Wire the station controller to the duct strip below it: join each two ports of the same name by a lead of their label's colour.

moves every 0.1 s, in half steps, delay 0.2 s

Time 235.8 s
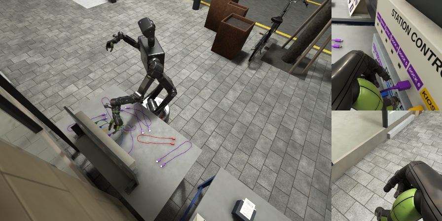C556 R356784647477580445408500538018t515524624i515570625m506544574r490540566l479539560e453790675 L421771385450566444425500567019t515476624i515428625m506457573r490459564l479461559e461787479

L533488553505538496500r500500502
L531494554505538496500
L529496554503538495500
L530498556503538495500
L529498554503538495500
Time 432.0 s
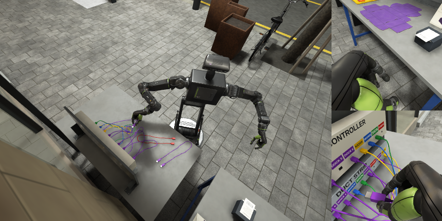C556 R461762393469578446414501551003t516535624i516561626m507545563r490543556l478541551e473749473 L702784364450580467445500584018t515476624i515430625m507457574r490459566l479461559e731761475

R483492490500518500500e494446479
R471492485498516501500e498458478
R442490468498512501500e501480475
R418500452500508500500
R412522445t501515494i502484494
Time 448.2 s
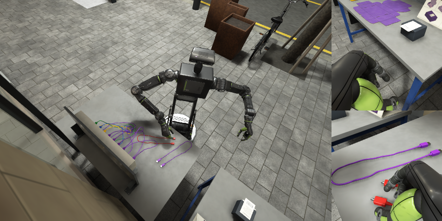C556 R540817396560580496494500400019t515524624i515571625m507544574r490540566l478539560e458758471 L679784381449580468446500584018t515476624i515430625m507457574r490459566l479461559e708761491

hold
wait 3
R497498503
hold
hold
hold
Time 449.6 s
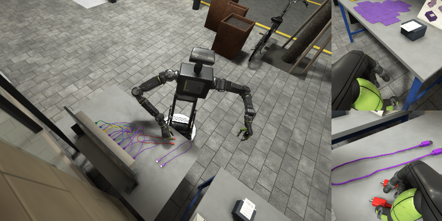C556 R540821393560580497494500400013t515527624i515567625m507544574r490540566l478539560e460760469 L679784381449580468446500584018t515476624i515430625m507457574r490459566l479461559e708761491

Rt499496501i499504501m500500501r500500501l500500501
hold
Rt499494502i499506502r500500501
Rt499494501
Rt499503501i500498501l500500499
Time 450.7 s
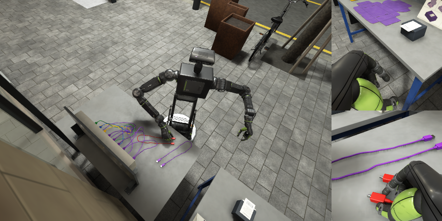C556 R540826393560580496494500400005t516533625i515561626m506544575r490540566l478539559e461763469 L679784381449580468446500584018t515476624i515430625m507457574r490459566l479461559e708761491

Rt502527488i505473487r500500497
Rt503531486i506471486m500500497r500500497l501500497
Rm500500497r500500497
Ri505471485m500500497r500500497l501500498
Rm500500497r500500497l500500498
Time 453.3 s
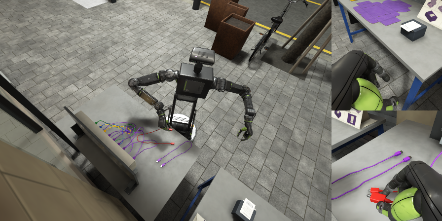C556 R526795405556580479466500406003t516534624i516559625m507545562r490543556l478542551e450744491 L679784381449580468446500584018t515476624i515430625m507457574r490459566l479461559e708761491

R399506548500524500500t503526489i502472487r500500499
R402512550499524498500t502518493i503480492
R402514552500526500500t501513496i502486495
R403514554500526500500
R404514558502528499500e523454568
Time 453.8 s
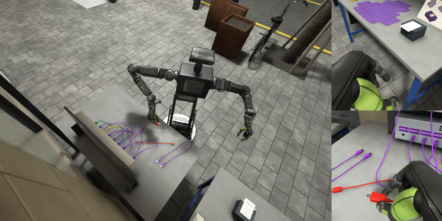C556 R499796418550580466444500417003t516535624i516560626m507545562r490543556l478542551e450726514 L679784381449580468446500584018t515476624i515430625m507457574r490459566l479461559e708761491

R405512561502532499500t502514495
R412508566500532500500
R413506569500534500500
R415502567500536500500
R417500566500538500500
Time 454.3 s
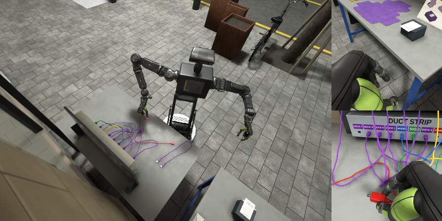C556 R474799434539580454424500435003t516534624i516560626m507545562r490543556l478542551e458716533 L679784381449580468446500584018t515476624i515430625m507457574r490459566l479461559e708761491

R419500562501540502500
R424500554502540501500e531500543
R425500545502538499500e524502535
R425498537500538500500e518510526
R427500528500538500500e508512512
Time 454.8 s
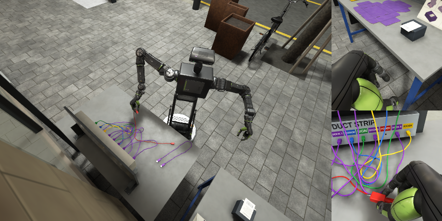C556 R451799450520580443406500467003t516534624i516560626m507545562r490543556l478542551e467715546 L679784382449580467446500584018t515476624i515430625m507457574r490459566l479461559e708761491

R429502520502538499500e498514501
R434504510502538499500e486510487
R439504504501538502500
R440504500501540502500
R439504496502540499500
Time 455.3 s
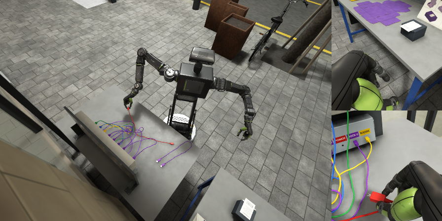C556 R432799457500579439400501501003t517534624i516560626m507545562r490543556l478542551e466718546 L679784382449580467446500584018t515476624i515430625m507457574r490459566l479461559e708760491

R439504490502538499500
R437506482501538502500
R427508470501538502500
R419508456500538500500
R417510440500536500500t500515495i503484494
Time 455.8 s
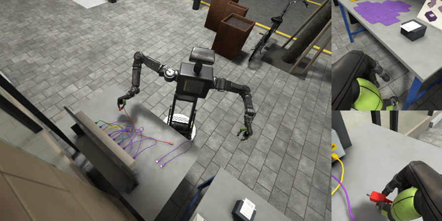C556 R415801455478579443407500536003t517534624i516560626m507545562r490543556l478542551e457724534 L679784382449580467446500584018t515476624i515430625m507457574r490459566l479461559e708761491

R425510431500530500500t500519493i503481492
R456504454501518502500t500522492i504478491
R487498483t501525490i505476489
Rt502527488i505473487
R503498503500500500500t501520493i504480492
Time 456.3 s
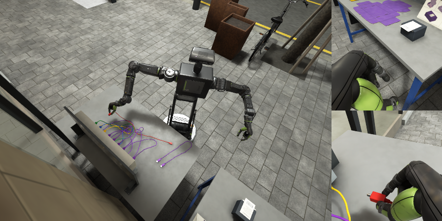C556 R397803442465579450419500558003t517534624i516559625m507545562r490543556l478542551e450730516 L678784381449580468446500584018t515476624i515430625m507457574r490459566l479461559e708761491

Rt500514496i502486495
Rt500513496
hold
Rt501515495
R501498498
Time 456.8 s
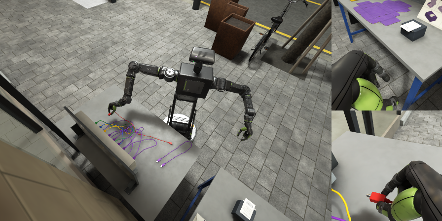C556 R397803442465579450419501558004t516534625i516559625m507545562r490543556l478542551e450730516 L678784381449580467446500584018t515476624i515430625m507457574r490459566l479461559e708761491

hold
hold
hold
R487500475500502500500
R475504447500506500500
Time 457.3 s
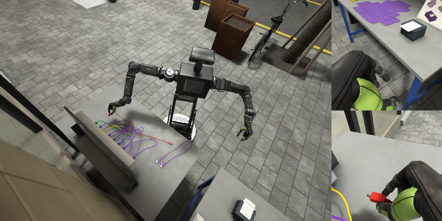C556 R397803442465579450419500558003t516534624i516559625m507545562r490543556l478542551e450730515 L678784381449580468446500584018t515476624i515430625m507457574r490459566l479461559e708761491

R471508425500506500500
R474510414500506500500
R488510412501506502500t501516494i503484494
R502510418501506502500t501519493i503482493
R511510426500504500500t501517494i503483494
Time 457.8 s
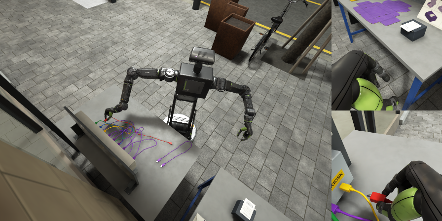C556 R391805423462579452422500562003t516534624i516559625m507545562r490543556l478542551e448736496 L678784381449580468446500584018t515476624i515430625m507457574r490459566l479461559e708761491

R515512436t500514495i502486495
R518516443
R518520452e513510442
R517520458e513510451
R515518463
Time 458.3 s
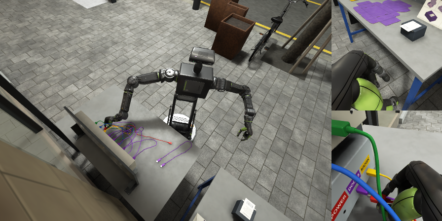C556 R394810406462580453423500564003t516534624i516560625m507545562r490543556l478542551e451741478 L678784381449580468446500584018t515476624i515430625m507457574r490459566l479461559e708761491

R513518472
R511514478
R507508488
hold
hold
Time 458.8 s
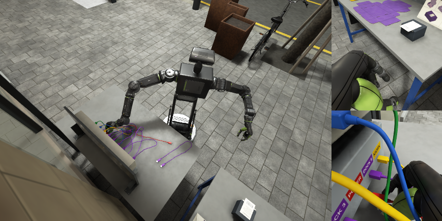C556 R397814398462579453423501564003t516534624i516560625m507545562r490543556l478542551e454744470 L678784381449580468446500584018t515476624i515430625m507457574r490459566l479461559e708761491

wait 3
R501496502
hold
hold
R501498502
hold
R501498502500502500500
R496498495499506502500
R491498490495510505500
R491498488497508503500
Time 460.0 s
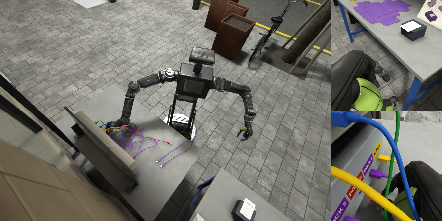C556 R397814398461579453423501564003t516534624i516560625m507545562r490543556l478542551e454744470 L678784381449580468446500584018t515476624i515430625m507457574r490459566l479461559e708761491

R493498491
R497498497
hold
hold
hold
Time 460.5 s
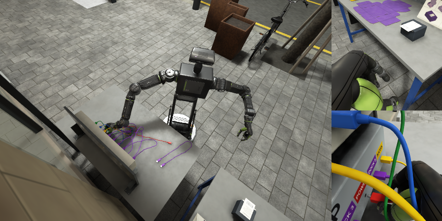C556 R395814396458578453426501568003t516534624i516560625m507545562r490543556l478542551e456746466 L678784381449580468446500584018t515476624i515430625m507457574r490459566l479461559e708761491

R498498499
R495498497
R497498497
R496498495
R496498493499498498500
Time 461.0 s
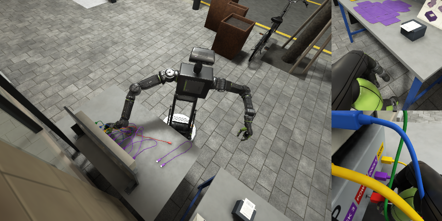C556 R394814396458578453426501568003t516534624i516560625m507545562r490543556l478542551e457746465 L678784381449580468446500584018t515476624i515430625m507457574r490459566l479461559e708761491

R496498493t502516495i503484494
R498498492498500499500t503519494i504481493
R498498494t503521492i504478491
Rt504524491i504475489
Rt504526489i504472487
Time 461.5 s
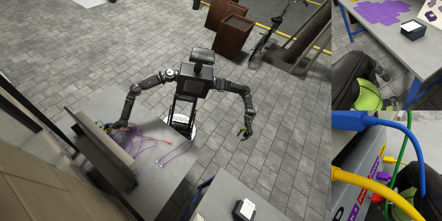C556 R394814395459578453426502567002t514535624i517560626m507545562r490543556l478542551e457747464 L679784381449580468446500584018t515476624i515430625m507457574r490459566l479461559e708761491

Rt505529487i506469485
R501498496498500499500
R501498496491500488500
R501498496483500478500t505529487
R499498496478498473500
